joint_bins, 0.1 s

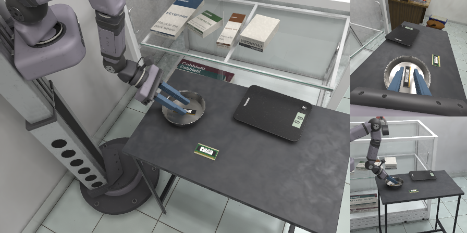R joints 40 59 137 -4 -64 -1, 395 -265 44, 61 -44 -66, -59 -81 0, 34. Torso joints 807. Camera 257 -838 787, 10 59 -80, 93 -34 -13

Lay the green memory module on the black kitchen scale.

134 117 129 124 138 128 69 128
